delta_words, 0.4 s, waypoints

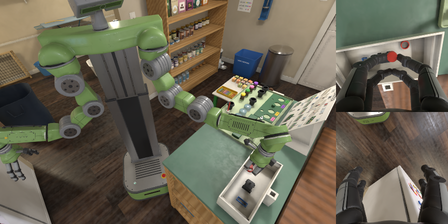R -823 746 430, 0 100 0, 12 0 -99, 126, tips 18 -74 147, 18 74 147, -18 74 147, -18 -74 147. L 347 732 358, -1 100 1, 84 0 54, 17, tips 18 16 146, 18 -17 146, -18 -5 142, -18 6 142. Base. Camera 853, -5 69 72, 100 8 0

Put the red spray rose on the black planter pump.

R right 0 tipaway 0m500500500r500500500 L down 35 near 53 tipnear 1 close 14t500485494i500522491m500510495r500491495 B500500500
